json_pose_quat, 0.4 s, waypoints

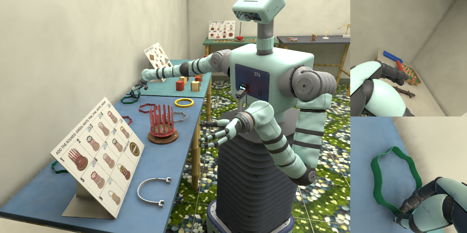R 323 -834 17, -16 -22 -96, 80 -60 0, 12, tips 18 35 104, 18 46 104, 3 73 105. L 503 199 295, 80 -58 -15, -58 -81 -3, 81, tips 13 10 103, 18 -89 104, 3 -89 105. Base. Camera 841 657 641, -43 -78 -46, -86 50 -5
{"right": {"position": [0.323, -0.834, 0.017], "rotation": [0.062, 0.887, 0.441, -0.123], "gripper": 0.012, "thumb": [0.018, 0.035, 0.104], "index": [0.018, 0.046, 0.104], "middle": [0.003, 0.073, 0.105]}, "left": {"position": [0.503, 0.199, 0.295], "rotation": [0.190, 0.717, -0.242, 0.625], "gripper": 0.081, "thumb": [0.013, 0.010, 0.103], "index": [0.018, -0.089, 0.104], "middle": [0.003, -0.089, 0.105]}, "base": [0.000, 0.000, 0.000]}

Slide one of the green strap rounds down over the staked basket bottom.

{"right": {"position": [0.325, -0.818, 0.040], "rotation": [0.064, 0.877, 0.460, -0.122], "gripper": 0.000, "thumb": [0.018, 0.039, 0.103], "index": [0.018, 0.041, 0.102], "middle": [0.003, 0.074, 0.105]}, "left": {"rotation": [0.191, 0.717, -0.242, 0.626]}}
